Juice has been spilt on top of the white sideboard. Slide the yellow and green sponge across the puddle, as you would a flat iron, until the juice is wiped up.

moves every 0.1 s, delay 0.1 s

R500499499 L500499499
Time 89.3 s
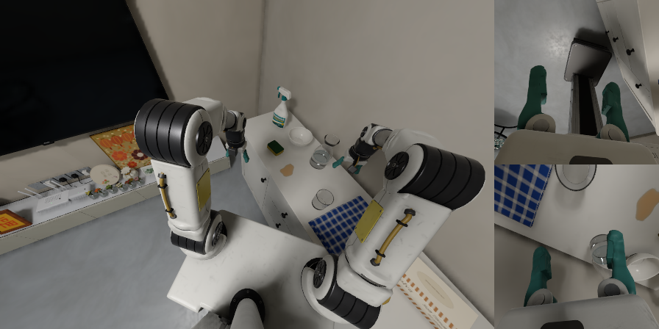C556 R605646345500600500406500534072e574555284 L491641356500600500594500466072e475542295

R499501499 L500502499
R499507499e500509501 L500508499e500509501
R499516499e500518500 L499516499e500517500
R500523499e501524501 L499523499e500523501
R500526499e501525502 L499526499e501524503
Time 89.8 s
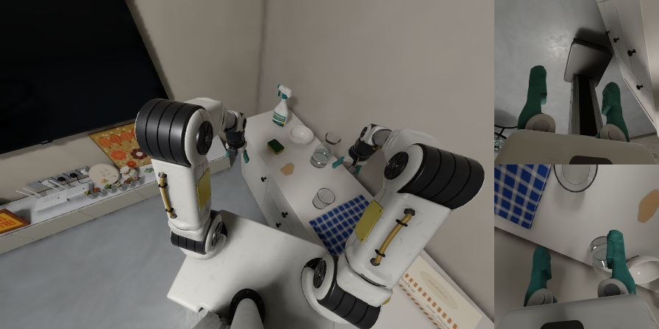C556 R605646345500600500406500534072e574554284 L491642356500600500594500466072e475541295

R500526499e501524502 L500526499e501524503
R499525499e501524501 L500524499e501523502
R499521499e500523500 L500521499e500522500
R500520499e500522500 L499520499e500522500
R500520499e500523500 L499520499e500523500
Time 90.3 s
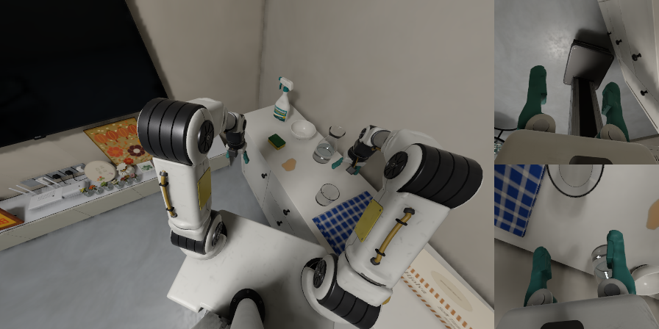C556 R605647345500600500406500534072e574555284 L491643356500600500594500466072e475542296

R500520499e500523500 L500520499e500522500
R500516499e499521499 L500516499e499521497
Re499513499 L500508499e499514497
R499501499
hold
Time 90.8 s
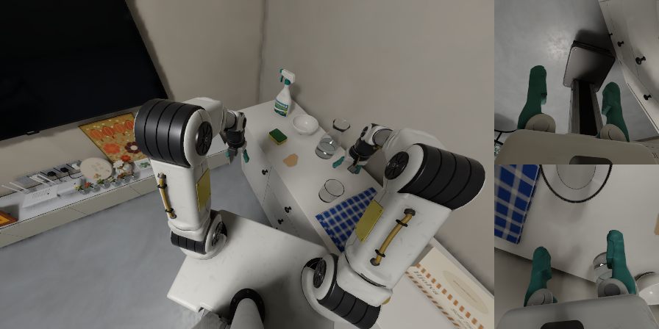C556 R605645345500600500406500534072e574555284 L491641356500600500594500466072e475542295

hold
hold
hold
R491501510504510503500
R482503521508520507500
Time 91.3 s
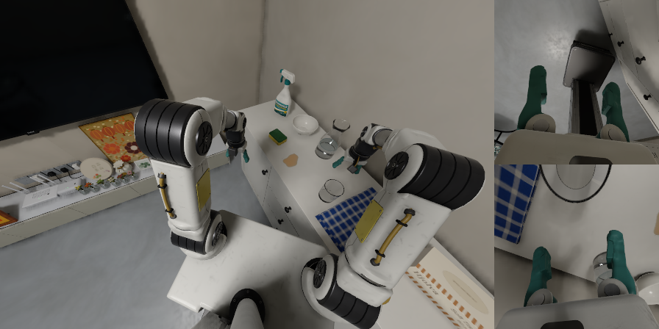C556 R605646345500600500406500535072e574555284 L491641356500600500594500466072e475542295

R476505529511526510500
R475505531511528512500
R474505532510528513500
R474505532510528515500
R474505532509528516500
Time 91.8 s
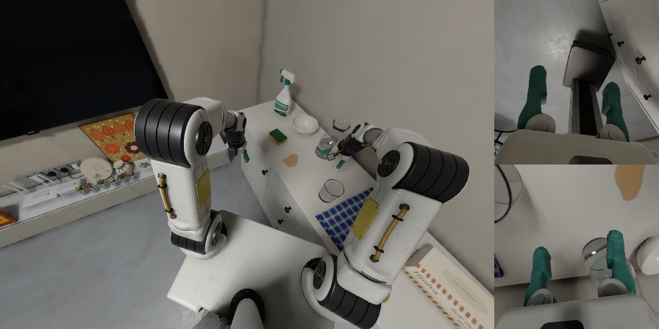C556 R593649360486597520433476570072e574558287 L491641356500600500594500466072e475542295

R475505531508528517500
R474505532506527518500
R474504532505527519500
R473505532504527520500
R473505532504526520500
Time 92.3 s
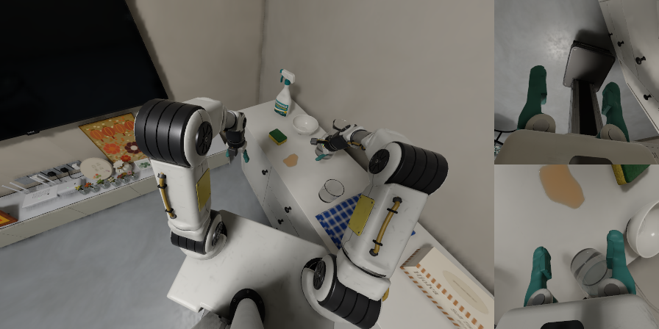C556 R580651376472587540483455587072e575563292 L491641356500600500594500466072e475542295

R474506532502525521500
R474505533501525522500
R474506533500524523500
R473506533499523524500
R473506533498523524500
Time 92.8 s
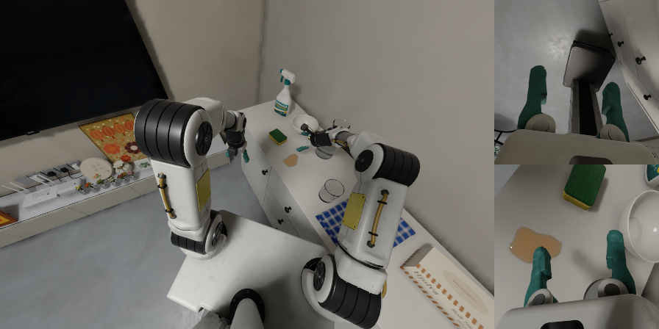C556 R567655393462575554536458583072e575572299 L491641356500600500594500466072e475542295

R473506533497522525500
R473507532496521525500
R475507531496520524500
R477506528496517521500
R481505523496514518500
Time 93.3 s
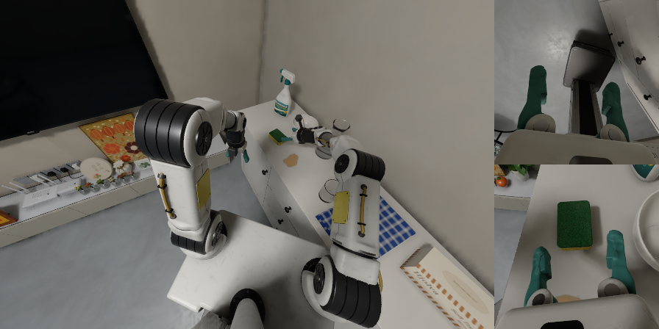C556 R554659409455562565575487565072e572586307 L491641356500600500594500466072e475542294

R489503513498509512500
hold
L500499499
R500499499
hold
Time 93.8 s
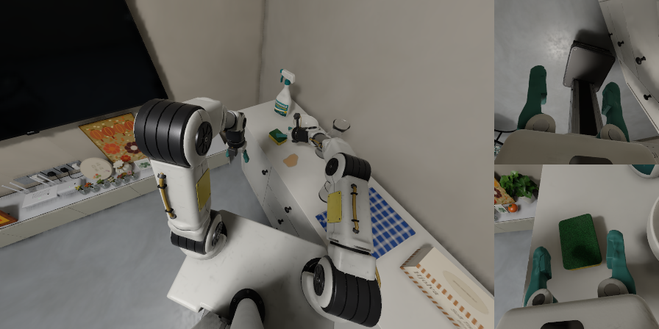C556 R550660414453557568582500557072e569593310 L491641356500600500594500466072e475542295

hold
R498508501
R495517502
R493524505
R494523507
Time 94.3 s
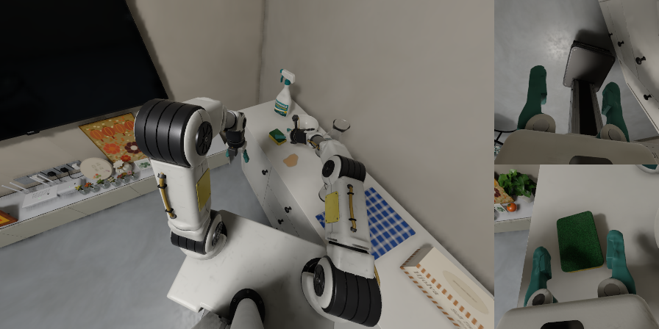C556 R549664415453557568582500557072e569597310 L491641356500600500594500466072e475542295

R496519506500500500500
R496513503
R498506501
hold
hold
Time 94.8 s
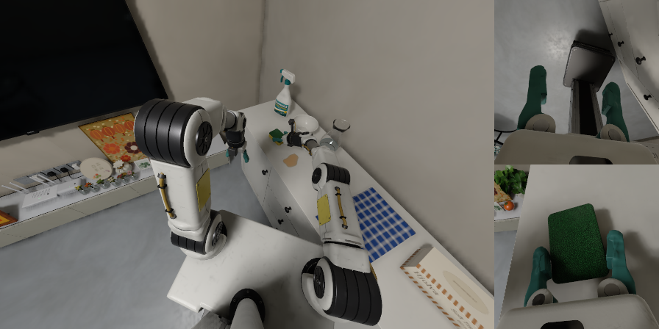C556 R547672418453557567582500557072e565609312 L491641356500600500594500466072e475542295

R500499498500500500479
hold
hold
hold
hold
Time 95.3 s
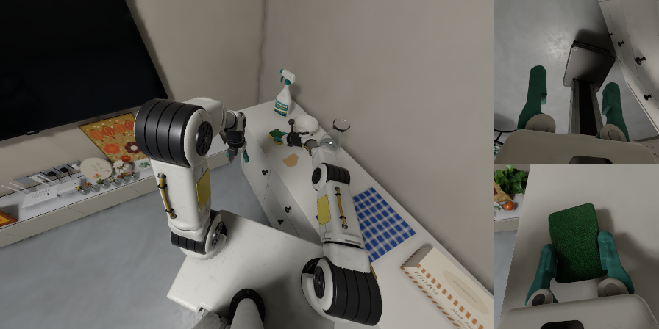C556 R547672418453557567582500557052e565609312 L491641356500600500594500466072e475542295

hold
hold
hold
R500500491501507500500
R498501482501514500500
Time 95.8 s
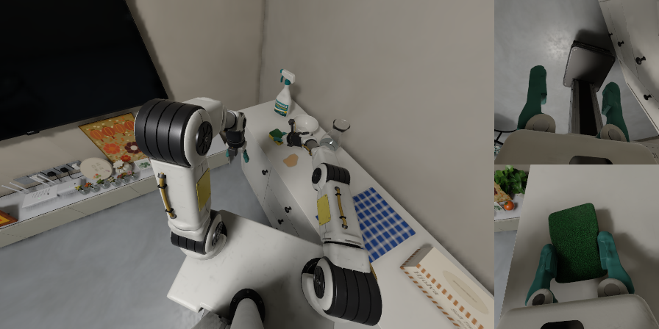C556 R547672418454557568583500556052e565609312 L491641356500600500594500466072e475542295

R496502479501515500500
R494503480499511500500
R485517476495506500500
R487511480496506500500e545548480 Le499500501
R497498484500511500500e542559475
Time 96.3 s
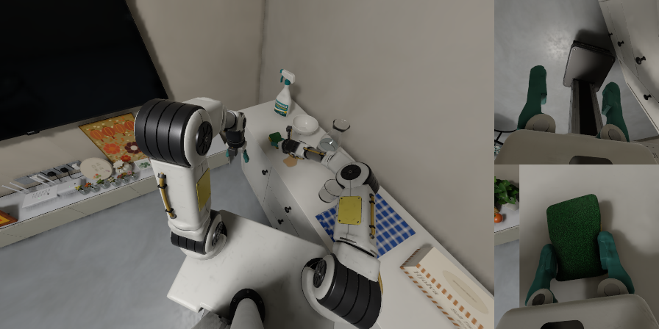C556 R543675409468559574592501539052e581603307 L491641356500600500594500466072e475542295

R503492483502518500500e529551475
R501495479502521500500
R496498476501521500500
R494501474501521501500
R494502474501521501500
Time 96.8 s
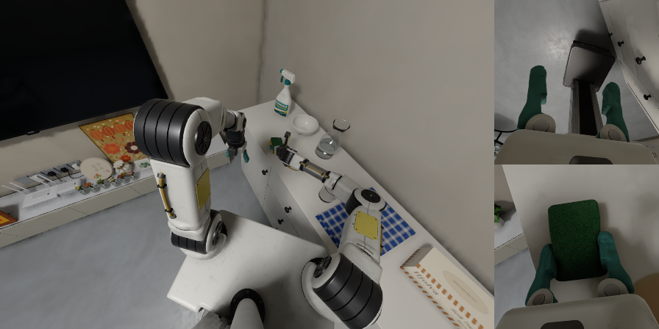C556 R543672399492558581599499510052e594624297 L491641356500600500594500466072e475542295

R499502475501519500500
R507502477500517500500
R518502482500512500500
R528503488
R535503491500502500500
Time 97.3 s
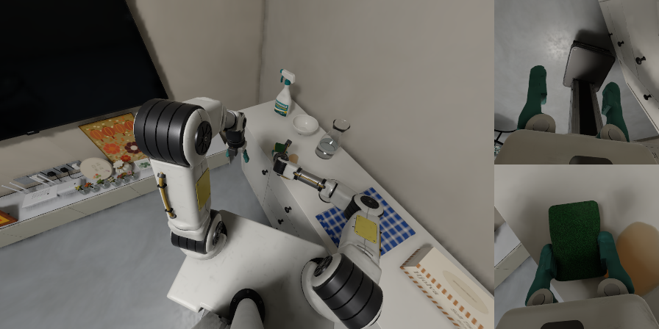C556 R546672388514557581599500483052e595630294 L491641356500600500594500466072e475542295

R538502493
R539501493e519499479
R538501493
R534500492
R527500491
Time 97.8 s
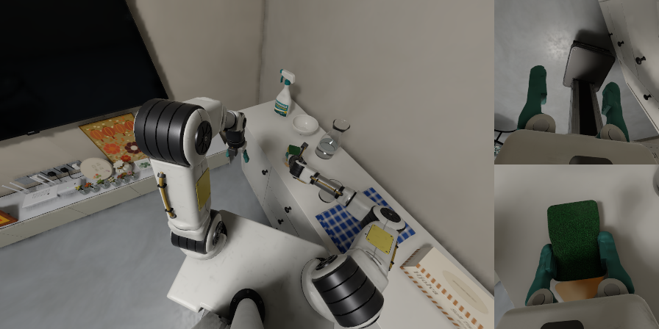C556 R565673385514557581598500483052e605629284 L491641356500600500594500466072e475542295

R516500485
R506500477
R495500475
R488500480
R478501489
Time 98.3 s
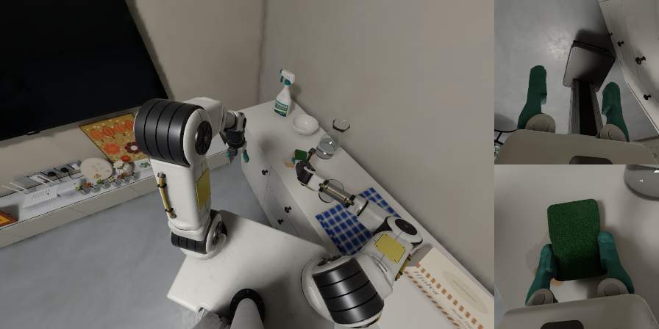C556 R570673376514557581598500483052e611628275 L491641356500600500594500466072e474542295

R469500498
R463500504
R461500506
R465499507500499500500
R472495508500497501500
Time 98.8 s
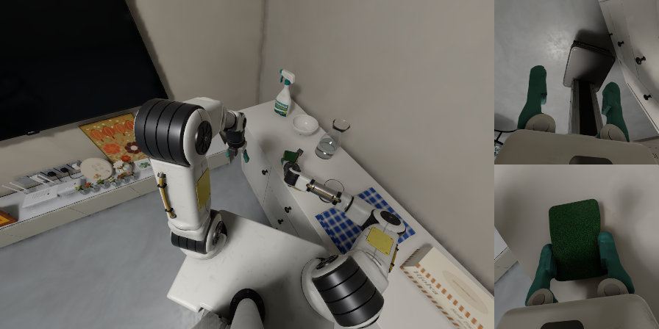C556 R554673376515557581598499483052e606631282 L491641356500600500594500466072e475542295

R482491514500493501500
R491488522500488500500
R497489529501484500500
R499493533500481500500
R500497535500480500500
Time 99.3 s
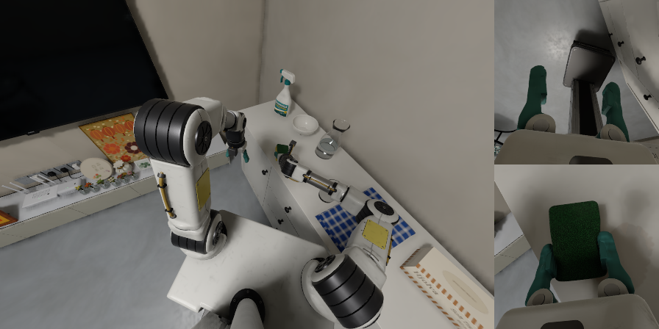C556 R548670386500558582600500500052e602627289 L491641356500600500594500466072e475542295

R500498535500479500500
R500499534501479501500
R499500532500480501500e482475521
R500499529500483501500e477475522
R501496526501486500500e477486519
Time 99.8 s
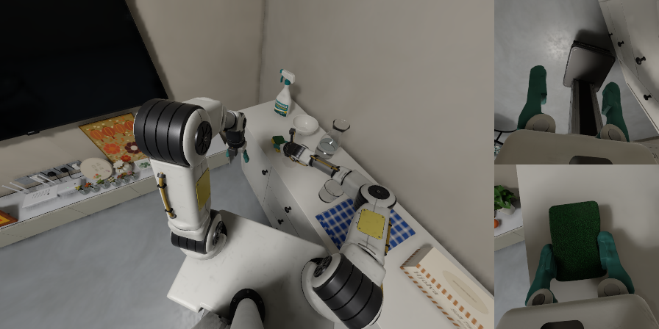C556 R547671404472559576594501534052e597616297 L491641356500600500594500466072e475542295

R502493524503489500500e481506512
R500495521502490500500
R500500520501489500500
R501507519500488500500
R501510512500491500500
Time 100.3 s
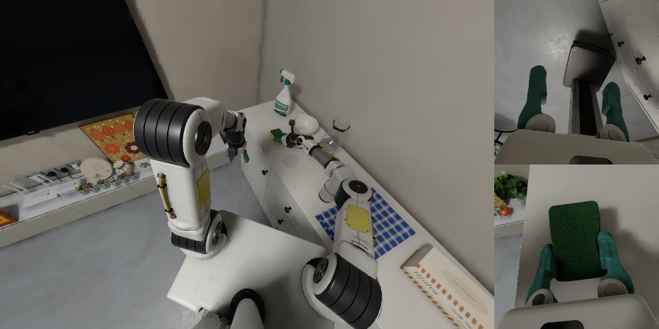C556 R547670416457558570585500552052e586621303 L491641356500600500594500466072e474542295

hold
hold
hold
hold
hold
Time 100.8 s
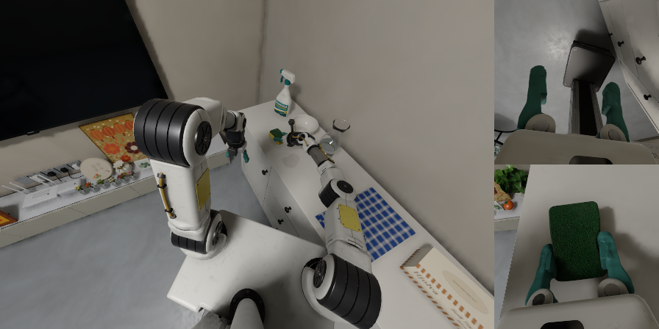C556 R547672418453558567582500557052e577626306 L491641356500600500594500466072e475542295

R500499499
hold
R500498498
hold
hold
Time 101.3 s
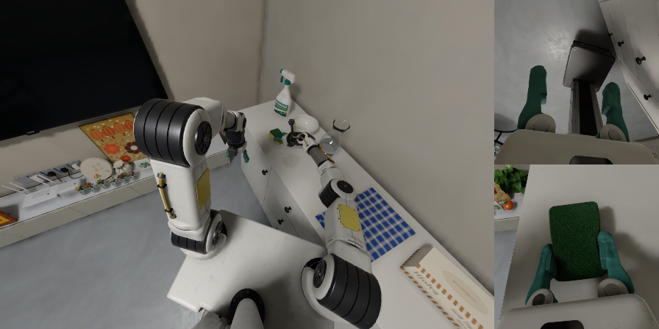C556 R547672418454558567582500557052e577626306 L491641356500600500594500466072e475542295

hold
R500499498500500500520
hold
hold
hold
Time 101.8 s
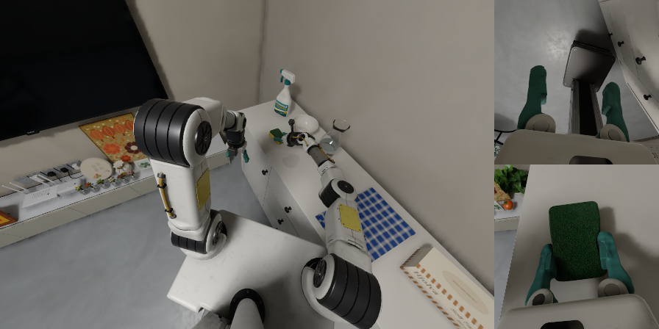C556 R547672418454558567582500557052e577626306 L491641356500600500594500466072e475542295

hold
hold
R500496498
R502488495
R505477492
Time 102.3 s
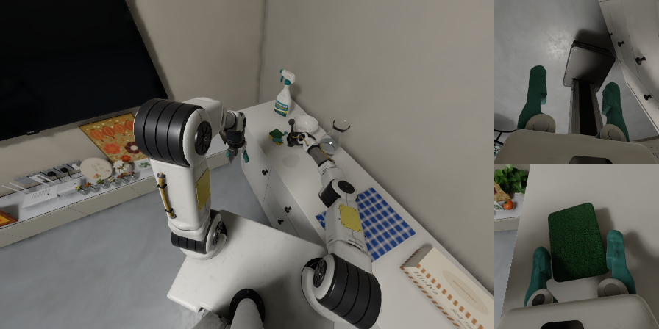C556 R547671417454558567582500557072e578625306 L491641356500600500594500466072e475542295

R508467488
R509460485
R509457484
R509459485
R507466487
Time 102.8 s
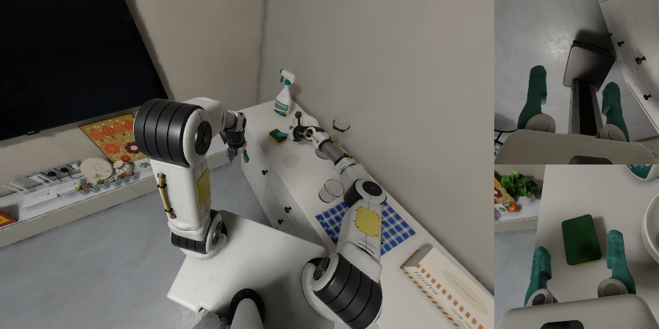C556 R551654412454558568582500557072e591616301 L491641356500600500594500466072e475542295

R505475490
R503486495
R501494498
hold
hold
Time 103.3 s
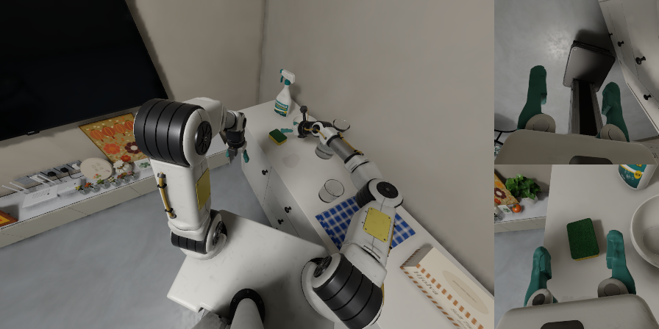C556 R553646409454558567582500557072e596610298 L491641356500600500594500466072e475542295

hold
hold
hold
hold
hold
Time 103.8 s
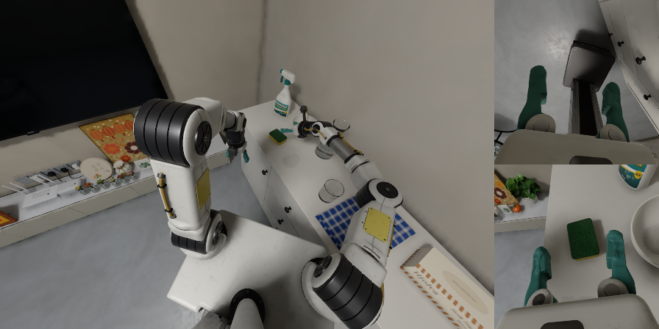C556 R553646409453558567582500557072e596610298 L491641356500600500594500466072e475542295

hold
hold
hold
hold
hold
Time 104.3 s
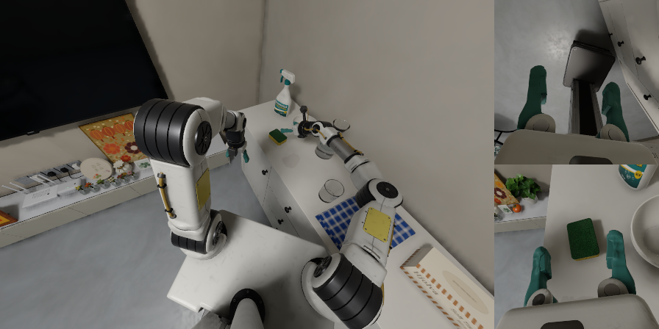C556 R553646409454558567582500557072e596610298 L491641356500600500594500466072e475542295

hold
hold
hold
hold
hold
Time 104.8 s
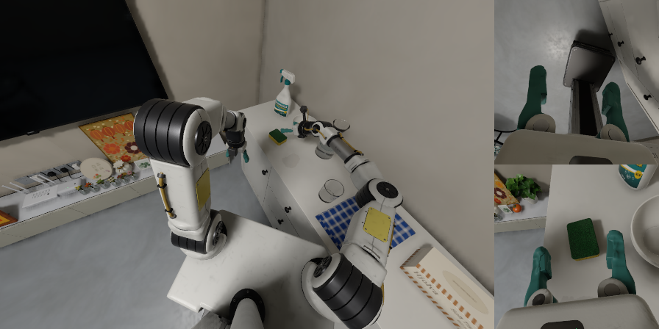C556 R553646409454558567582500557072e596610298 L491641356500600500594500466072e475542295

done
